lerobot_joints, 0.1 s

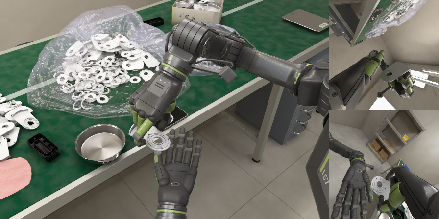R joints 82 43 -52 113 85 -78 6, 459 -87 248, 17 7 -98, 49 86 15, 32, tips 15 15 110, 16 79 110, 6 45 63, -10 43 56, -22 41 51. L joints 28 14 -37 103 130 -42 112, 424 -82 258, 11 -47 88, 15 88 45, 28, tips 56 -104 74, 27 -140 101, 5 -153 102, -17 -144 97, -39 -123 85. Torso joints 285. Camera 381 359 725, 8 -75 -66, -99 -11 0
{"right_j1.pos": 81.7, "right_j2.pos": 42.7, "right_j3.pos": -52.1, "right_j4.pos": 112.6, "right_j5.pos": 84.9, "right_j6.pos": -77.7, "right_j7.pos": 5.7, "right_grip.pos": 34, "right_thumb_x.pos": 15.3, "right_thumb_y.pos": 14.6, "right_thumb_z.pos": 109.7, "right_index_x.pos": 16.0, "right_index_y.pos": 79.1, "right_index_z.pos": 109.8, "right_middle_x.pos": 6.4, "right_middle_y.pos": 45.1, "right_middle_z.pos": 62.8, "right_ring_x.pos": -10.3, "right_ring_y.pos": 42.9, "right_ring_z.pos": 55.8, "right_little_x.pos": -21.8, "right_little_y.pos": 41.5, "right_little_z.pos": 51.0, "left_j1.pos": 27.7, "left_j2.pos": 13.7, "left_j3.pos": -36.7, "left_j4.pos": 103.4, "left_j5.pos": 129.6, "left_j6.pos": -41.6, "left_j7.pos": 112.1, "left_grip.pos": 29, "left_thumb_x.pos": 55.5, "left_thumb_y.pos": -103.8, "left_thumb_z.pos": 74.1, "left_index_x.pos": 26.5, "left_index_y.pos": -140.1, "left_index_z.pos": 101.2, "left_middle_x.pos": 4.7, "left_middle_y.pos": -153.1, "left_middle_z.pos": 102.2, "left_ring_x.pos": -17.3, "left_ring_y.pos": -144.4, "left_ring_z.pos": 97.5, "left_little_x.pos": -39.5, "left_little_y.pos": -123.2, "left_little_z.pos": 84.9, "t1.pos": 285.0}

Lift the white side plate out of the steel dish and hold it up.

{"right_j1.pos": 82.5, "right_j2.pos": 39.4, "right_j3.pos": -52.0, "right_j4.pos": 110.0, "right_j5.pos": 91.3, "right_j6.pos": -80.3, "right_j7.pos": -1.1, "right_grip.pos": 18, "right_thumb_x.pos": 15.3, "right_thumb_y.pos": 20.9, "right_thumb_z.pos": 108.7, "right_index_x.pos": 16.8, "right_index_y.pos": 72.3, "right_index_z.pos": 108.1, "right_middle_x.pos": 6.4, "right_middle_y.pos": 44.4, "right_middle_z.pos": 62.5, "right_ring_x.pos": -10.6, "right_ring_y.pos": 43.2, "right_ring_z.pos": 55.6, "right_little_x.pos": -21.1, "right_little_y.pos": 40.6, "right_little_z.pos": 51.6, "left_j1.pos": 27.7, "left_j2.pos": 13.7, "left_j3.pos": -36.7, "left_j4.pos": 103.4, "left_j5.pos": 129.6, "left_j6.pos": -41.6, "left_j7.pos": 112.1, "left_grip.pos": 29, "left_thumb_x.pos": 56.4, "left_thumb_y.pos": -104.4, "left_thumb_z.pos": 74.1, "left_index_x.pos": 27.2, "left_index_y.pos": -143.5, "left_index_z.pos": 96.9, "left_middle_x.pos": 4.8, "left_middle_y.pos": -153.2, "left_middle_z.pos": 102.1, "left_ring_x.pos": -17.2, "left_ring_y.pos": -144.5, "left_ring_z.pos": 97.4, "left_little_x.pos": -39.5, "left_little_y.pos": -123.2, "left_little_z.pos": 84.9, "t1.pos": 285.0}
